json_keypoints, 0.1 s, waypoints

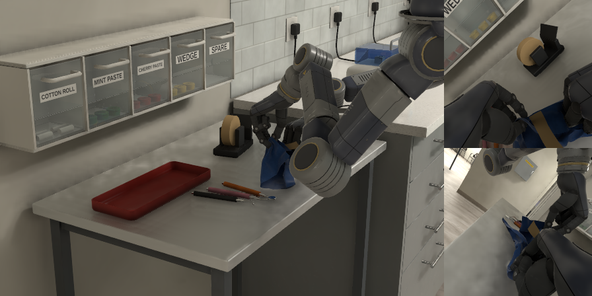R 418 -26 871, 5 44 -90, 12 89 44, 0, tips 21 45 80, 17 48 125, 6 43 74, -10 40 66, -22 38 60. L 469 56 944, 0 0 -100, -100 9 0, 0, tips 17 -40 123, 24 -53 125, 4 -43 124, -10 -43 56, -22 -42 51. Base. Camera -152 1496 1443, 44 -84 -31, -89 -46 -1
{"right": {"points": [411.0, -78.6, 979.1, 416.4, -35.3, 866.9, 418.8, -17.4, 875.6], "thumb": [21.4, 44.6, 80.0], "index": [17.2, 47.9, 124.5], "middle": [6.2, 43.3, 74.3], "ring": [-10.0, 40.4, 65.9], "little": [-22.1, 38.4, 59.9]}, "left": {"points": [469.0, 55.5, 1064.1, 459.0, 56.5, 944.1, 478.9, 54.8, 944.1], "thumb": [16.6, -40.5, 123.2], "index": [23.8, -53.0, 124.9], "middle": [3.8, -43.5, 124.2], "ring": [-10.4, -42.6, 56.1], "little": [-21.9, -41.7, 51.2]}, "base": [0.0, 0.0, 0.000]}

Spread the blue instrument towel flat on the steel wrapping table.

{"right": {"points": [411.2, -77.9, 976.2, 416.5, -35.2, 863.7, 418.9, -17.3, 872.4], "thumb": [21.9, 44.9, 79.8], "index": [16.8, 48.1, 124.8], "middle": [6.2, 43.2, 74.7], "ring": [-10.0, 40.4, 65.8], "little": [-22.1, 38.7, 60.0]}, "left": {"points": [469.7, 55.3, 1064.5, 459.7, 56.3, 944.5, 479.6, 54.4, 944.5], "thumb": [16.8, -51.5, 119.1], "index": [22.2, -46.6, 122.3], "middle": [4.8, -38.7, 121.4], "ring": [-9.7, -41.7, 57.3], "little": [-21.3, -41.3, 51.4]}, "base": [0.1, -0.1, 0.000]}
